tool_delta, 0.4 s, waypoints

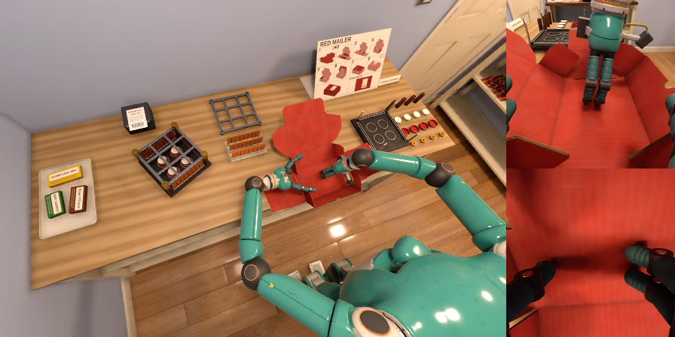R 441 952 415, -9 98 16, -93 -3 -35, 59, tips 0 -39 145, 12 38 147, -12 37 146. L 287 851 363, 92 20 33, 32 6 -94, 126, tips 0 75 146, 12 -74 147, -12 -74 146. Base. Camera 974, 8 91 40, 100 -8 0

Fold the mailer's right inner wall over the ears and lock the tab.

R502499510503500500506t500500500i500511501m500500500 L500495502502502488500t500500500i500500499m500501500 B500500500
